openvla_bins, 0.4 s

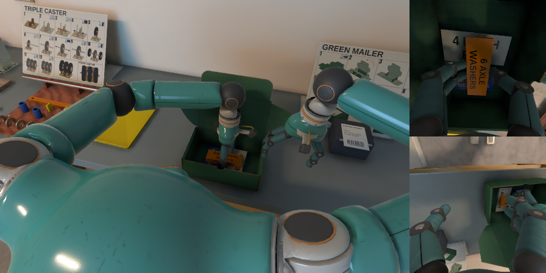R 215 51 715, -14 64 76, -96 -28 6, 100, tips 0 -59 145, 12 58 147, -12 58 146. L 67 64 885, -2 73 69, -25 66 -71, 37, tips 0 28 145, 12 -26 147, -12 -26 147. Base. Camera 1551, 2 -73 -68

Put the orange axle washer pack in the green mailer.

128 128 128 128 128 128 181 128 134 128 128 122 128 128 121 128 128 129 129 128 128 128 45 128 131 129 128 126 129 128 126 129 128 128 128
